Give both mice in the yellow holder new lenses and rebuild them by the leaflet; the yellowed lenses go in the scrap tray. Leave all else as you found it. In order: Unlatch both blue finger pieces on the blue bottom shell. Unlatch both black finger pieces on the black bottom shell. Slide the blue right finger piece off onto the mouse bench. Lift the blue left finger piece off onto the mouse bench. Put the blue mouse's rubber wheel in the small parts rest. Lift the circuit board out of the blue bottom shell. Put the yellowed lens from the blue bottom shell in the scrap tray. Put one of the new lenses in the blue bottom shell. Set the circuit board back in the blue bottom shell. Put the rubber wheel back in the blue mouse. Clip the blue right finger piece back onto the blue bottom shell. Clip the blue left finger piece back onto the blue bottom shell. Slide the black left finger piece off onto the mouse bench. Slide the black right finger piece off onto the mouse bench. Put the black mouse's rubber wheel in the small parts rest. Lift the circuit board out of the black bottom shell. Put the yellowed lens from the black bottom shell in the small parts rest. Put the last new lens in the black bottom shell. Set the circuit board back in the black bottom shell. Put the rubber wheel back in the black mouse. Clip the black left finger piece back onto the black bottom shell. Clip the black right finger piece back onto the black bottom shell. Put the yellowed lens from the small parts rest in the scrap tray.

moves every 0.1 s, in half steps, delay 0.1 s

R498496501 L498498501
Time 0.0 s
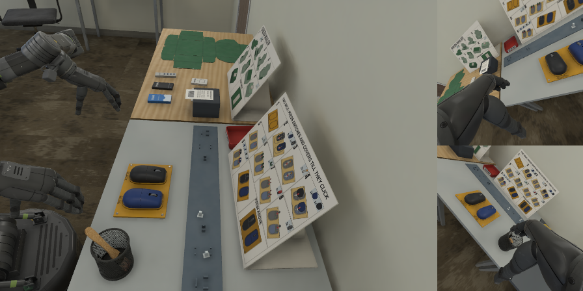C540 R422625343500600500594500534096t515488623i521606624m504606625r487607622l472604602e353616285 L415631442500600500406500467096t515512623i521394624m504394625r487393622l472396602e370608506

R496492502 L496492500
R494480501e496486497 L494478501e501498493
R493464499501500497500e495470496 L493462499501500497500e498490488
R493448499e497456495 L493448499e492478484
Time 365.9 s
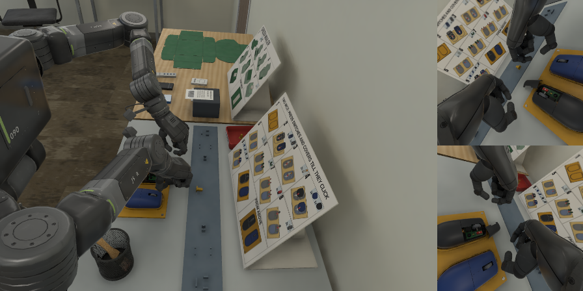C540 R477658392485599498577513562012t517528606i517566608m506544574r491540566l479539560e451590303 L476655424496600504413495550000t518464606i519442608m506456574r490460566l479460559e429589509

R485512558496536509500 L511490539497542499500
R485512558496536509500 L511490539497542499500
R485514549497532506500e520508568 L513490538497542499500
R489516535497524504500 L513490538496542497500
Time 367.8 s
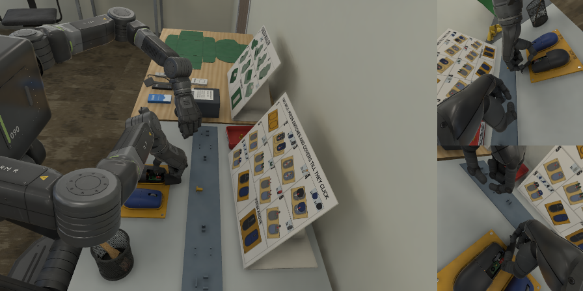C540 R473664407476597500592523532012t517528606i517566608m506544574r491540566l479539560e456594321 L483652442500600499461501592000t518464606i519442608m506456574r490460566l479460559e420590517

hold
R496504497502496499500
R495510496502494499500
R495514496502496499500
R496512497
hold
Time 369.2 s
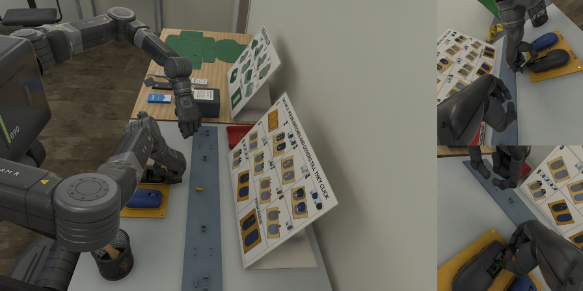C540 R472666407477597500591522535005t517532606i518561608m506544574r491540566l479539560e456596320 L483652442500600499461501592000t518464606i519442608m506456574r490460566l479460559e420589517

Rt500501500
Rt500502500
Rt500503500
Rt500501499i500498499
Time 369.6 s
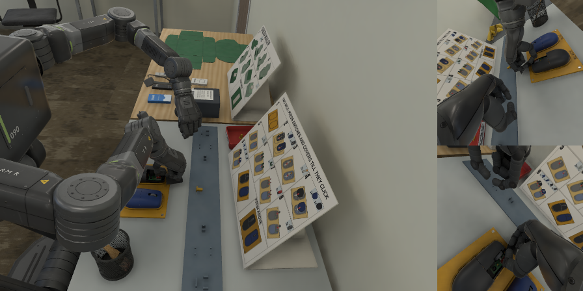C540 R472666407477597500591522535002t517534606i518557608m506544574r491540566l479539560e456596320 L483652442500600499461501592000t518464606i519442608m506456574r490460566l479460559e420589517

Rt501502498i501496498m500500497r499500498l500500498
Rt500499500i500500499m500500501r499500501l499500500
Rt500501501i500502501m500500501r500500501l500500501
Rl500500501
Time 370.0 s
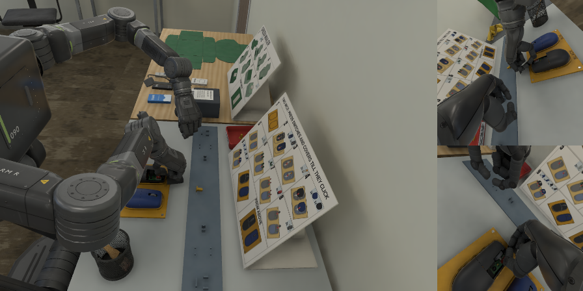C540 R472666407477597500591522535000t518536606i519556607m506543573r490540565l478539559e456596320 L483652442500600499461501592000t518464606i519442608m506456574r490460566l479460559e420589517

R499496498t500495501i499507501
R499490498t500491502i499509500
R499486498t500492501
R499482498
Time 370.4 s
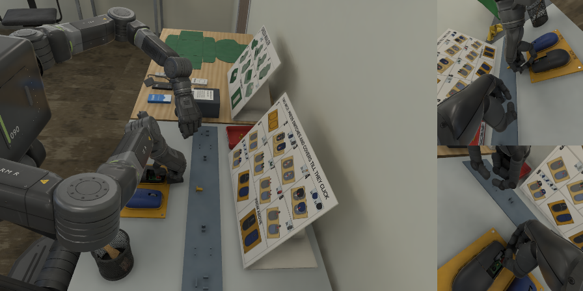C540 R472666407477597500591522535006t518531607i518562608m506544574r490540566l478539560e456595320 L483652442500600499461501592000t518464606i519442608m506456574r490460566l479460559e420590517

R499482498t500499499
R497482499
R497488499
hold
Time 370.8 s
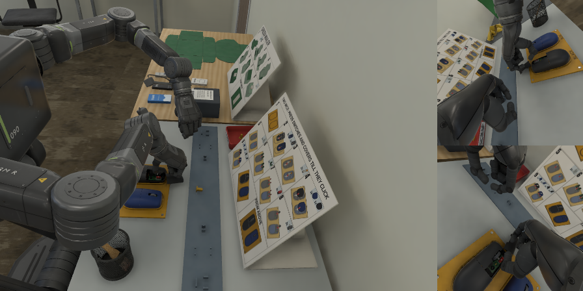C540 R472663407477597500591522535012t518528607i518566608m506544574r490540566l478539560e456594320 L483652442500600499461501592000t518464606i519442608m506456574r490460566l479460559e420589517

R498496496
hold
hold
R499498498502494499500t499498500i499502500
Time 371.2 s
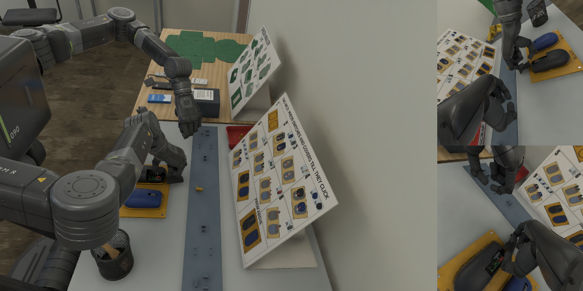C540 R472662407477597500591522535012t518528607i518566608m506544574r490540566l478539560e456593319 L483652442500600499461501592000t518464606i519442608m506456574r490460566l479460559e420589517

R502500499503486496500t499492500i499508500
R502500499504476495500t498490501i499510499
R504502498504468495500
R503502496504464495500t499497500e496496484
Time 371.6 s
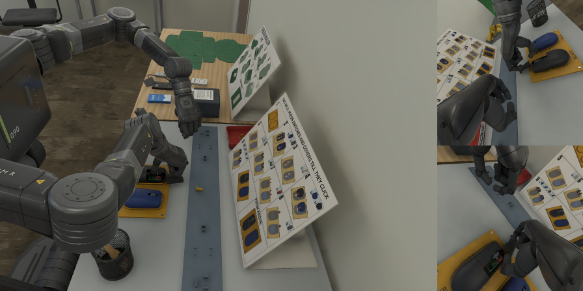C540 R473662407479598500587519546025t516519607i517575608m506544574r490540566l478539560e455594317 L483652442500600499461501592000t518464606i519442608m506456574r490460566l479460559e420589517

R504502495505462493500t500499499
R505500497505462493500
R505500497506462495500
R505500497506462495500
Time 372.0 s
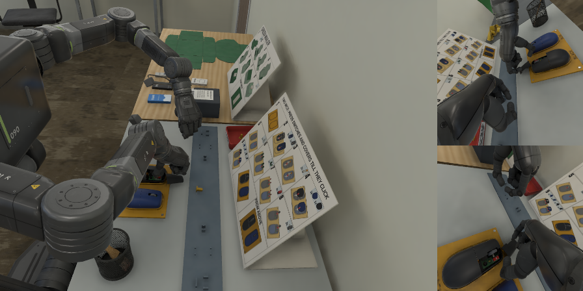C540 R474663407483598498575515565027t516518607i516576607m506544574r490540566l478539560e455594314 L483652442500600499461501592000t518464606i519442608m506456574r490460566l479460559e420590517

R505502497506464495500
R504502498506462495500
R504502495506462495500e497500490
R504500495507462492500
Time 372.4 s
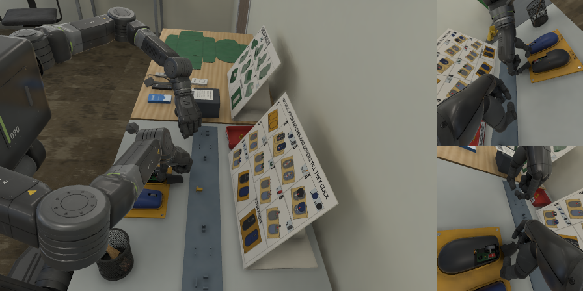C540 R476664406487599498553509584027t516518607i516576607m506544574r490540566l478539560e454595311 L483652442500600499461501592000t518464606i519442608m506456574r490460566l479460559e420590517

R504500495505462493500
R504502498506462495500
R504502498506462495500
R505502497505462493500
